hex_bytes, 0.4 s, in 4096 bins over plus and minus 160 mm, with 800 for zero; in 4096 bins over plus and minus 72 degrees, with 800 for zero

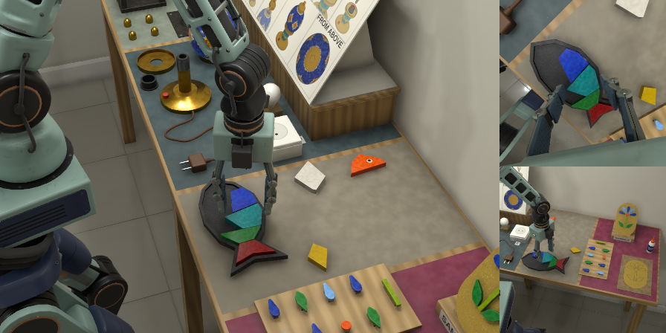R -8 902 854, 1 100 0, 100 -1 -7, 67. Camera 959, 0 69 72, 100 0 0

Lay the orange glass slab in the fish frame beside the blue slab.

A40AE37CA8098019DD997
